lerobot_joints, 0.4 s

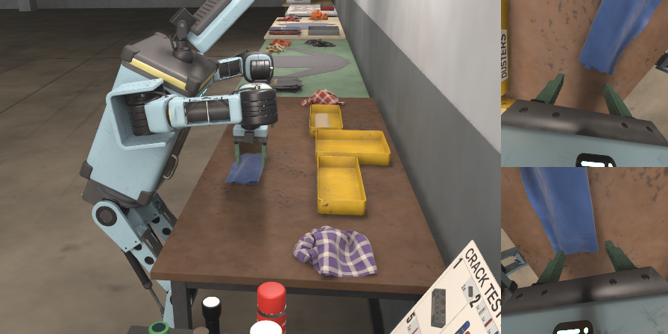R joints 124 14 -100 123 -87 78 18, 325 -9 73, -1 0 -100, 100 0 -1, 76. L joints 114 61 -80 141 96 -96 0, 333 236 127, 1 0 -100, -98 -18 -1, 74. Torso joints 416. Base. Camera 537 -1640 701, -12 92 -37, 99 12 -1
{"right_j1.pos": 124.1, "right_j2.pos": 14.4, "right_j3.pos": -100.4, "right_j4.pos": 122.8, "right_j5.pos": -87.3, "right_j6.pos": 78.5, "right_j7.pos": 17.6, "right_grip.pos": 69, "left_j1.pos": 114.4, "left_j2.pos": 61.4, "left_j3.pos": -79.9, "left_j4.pos": 140.5, "left_j5.pos": 96.1, "left_j6.pos": -96.2, "left_j7.pos": -0.1, "left_grip.pos": 67, "t1.pos": 415.5, "forward.pos": 0.0, "left.pos": 0.0, "turn_left.pos": 0.0}

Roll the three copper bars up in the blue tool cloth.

{"right_j1.pos": 122.3, "right_j2.pos": 10.0, "right_j3.pos": -101.4, "right_j4.pos": 120.0, "right_j5.pos": -89.2, "right_j6.pos": 77.8, "right_j7.pos": 19.4, "right_grip.pos": 86, "left_j1.pos": 107.1, "left_j2.pos": 52.2, "left_j3.pos": -85.4, "left_j4.pos": 141.1, "left_j5.pos": 84.6, "left_j6.pos": -92.9, "left_j7.pos": 0.4, "left_grip.pos": 86, "t1.pos": 415.5, "forward.pos": 0.0, "left.pos": 0.1, "turn_left.pos": 0.0}
